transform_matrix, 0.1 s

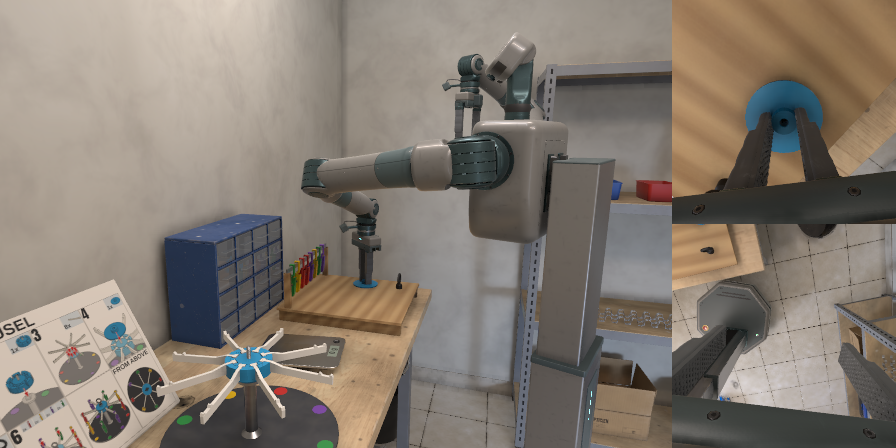R 337 -354 548, 0 0 -100, 0 -100 0, 128. L 558 -49 64, 0 0 -100, 91 -41 0, 26. Base. Camera -336 1221 571, 62 -76 -19, -78 -63 0
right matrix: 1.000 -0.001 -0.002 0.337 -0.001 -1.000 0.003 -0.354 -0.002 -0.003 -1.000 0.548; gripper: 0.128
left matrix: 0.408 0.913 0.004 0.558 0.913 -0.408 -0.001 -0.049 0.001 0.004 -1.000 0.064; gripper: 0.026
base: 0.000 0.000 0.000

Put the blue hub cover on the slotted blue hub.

right matrix: 1.000 -0.001 -0.002 0.338 -0.001 -1.000 0.002 -0.354 -0.002 -0.002 -1.000 0.548
left matrix: 0.408 0.913 0.002 0.557 0.913 -0.408 0.000 -0.045 0.001 0.001 -1.000 0.073; gripper: 0.000
